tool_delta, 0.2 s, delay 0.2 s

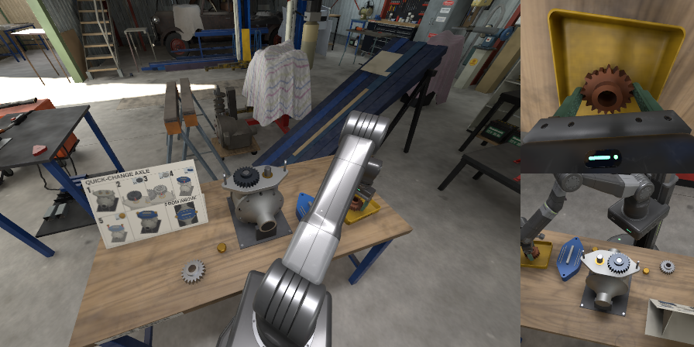R 459 759 636, 0 100 0, -59 0 81, 86. Camera 793, 0 67 74, 100 0 0

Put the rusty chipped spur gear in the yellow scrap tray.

R501500510500500500513
